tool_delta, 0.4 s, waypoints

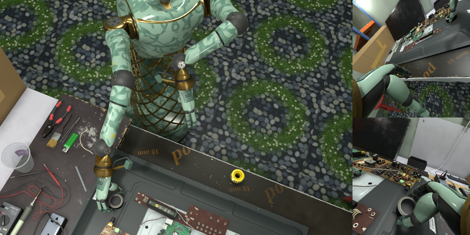R -146 1189 265, 39 89 -25, -51 -1 -86, 45, tips 13 6 104, 18 64 105, 3 63 105. L 83 1124 563, 0 100 0, -39 0 92, 81, tips 13 10 103, 18 -89 104, 3 -89 105. Camera 1244, 4 90 44, 100 -5 0

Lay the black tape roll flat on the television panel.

R499500501500500500519t500496500i500510500m500517500 L500500500
